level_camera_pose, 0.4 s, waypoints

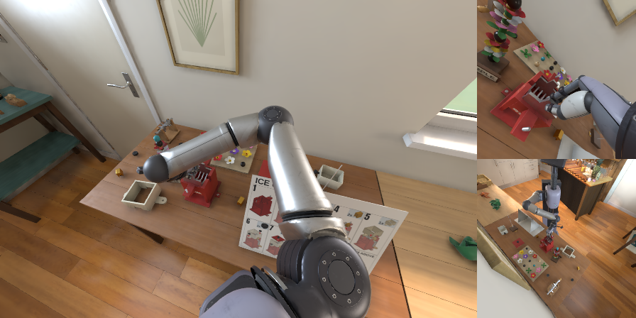R -174 499 343, -1 100 3, 35 -3 94, 1, tips 13 31 104, 20 43 106, 6 45 105, -8 36 47. Base. Head -35 50. Camera 685, 0 77 64, 100 0 0
R456625336499600503535497594001t500500500i500500500m500500500r500500500 B500500500 E500500

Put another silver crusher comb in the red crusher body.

R457628336499600504535496594000t503518493i498493497m499493497
